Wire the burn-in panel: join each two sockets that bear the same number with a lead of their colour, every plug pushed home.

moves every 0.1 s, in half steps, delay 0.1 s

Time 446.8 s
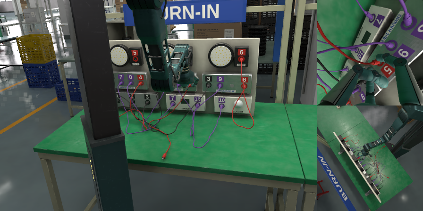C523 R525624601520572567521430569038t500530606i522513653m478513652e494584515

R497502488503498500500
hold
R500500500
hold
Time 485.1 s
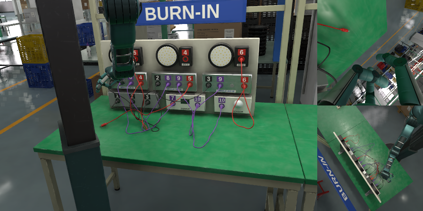C523 R411618596431571486431429486038t500530606i523513653m478513653e453574537

R500508500e500508500
R500520500e500520500
R500536500e500534500
R500548500e500542500
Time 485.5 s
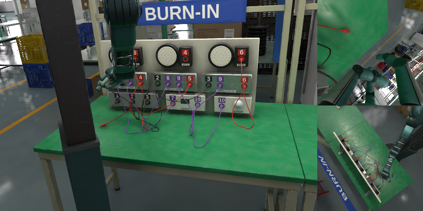C523 R411622596430571486431429486038t500530606i523513653m478513653e453578537

R500554500e498544499
R500546500e498542499
R500540500e500542500
R500538500e500542500
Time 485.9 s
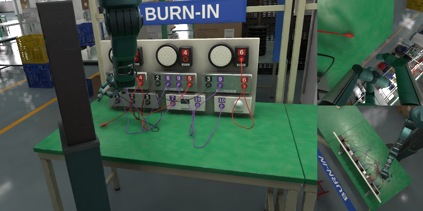C523 R411633596430571486431429486038t500530606i523513653m478513653e453587537

R500542500e500542500
R500540500e500542500
R500542500e500542500
R500540500e500542500
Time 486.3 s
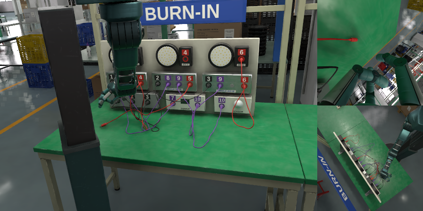C523 R411642596430571486431429486038t500530606i523513653m478513653e453596537

R500538500e500542500
R500530500e499542502
R500516500e499528502
hold
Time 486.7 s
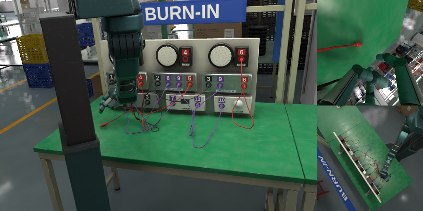C523 R411648596430571486431429486038t500530606i523513653m478513653e453603537

hold
hold
hold
R501504498
R501518498
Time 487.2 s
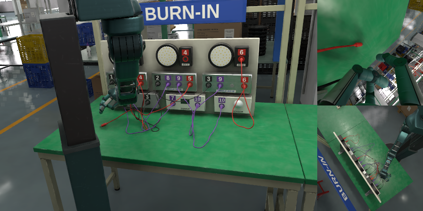C523 R411648596430571486431429486038t500530606i523513653m478513653e453604538

R500532500
R500536500
R500532500
R501524498
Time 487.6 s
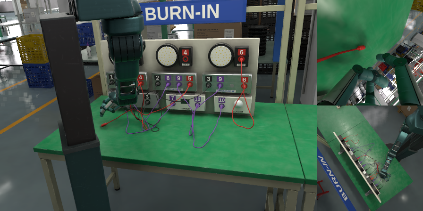C523 R411654596430570486431429486038t500530606i523513653m478513653e453605537

R501514498501500498500
R500506500
hold
R500500500
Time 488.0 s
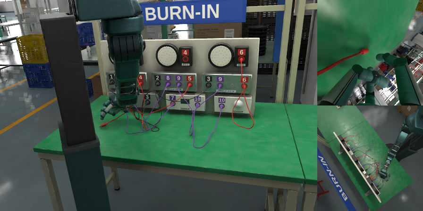C523 R411656596431571486430429486038t500530606i523513653m478513653e453605537

hold
hold
R500504500502496494500
R500510497503494487500
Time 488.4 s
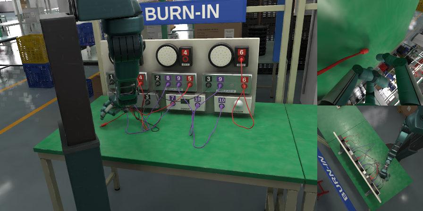C523 R411657596431571486430430486038t500530606i523513653m478513653e453605537

R498516496503492480500
R498522496506490477500
R497526497506490477500
R498530496506492479500
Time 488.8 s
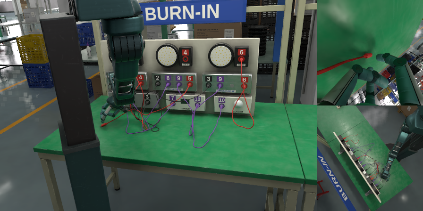C523 R411662595445582485421443478038t500530606i523513653m478513653e448604537

R500528497504494488500
R501526498502498494500
R500518500
R500510500
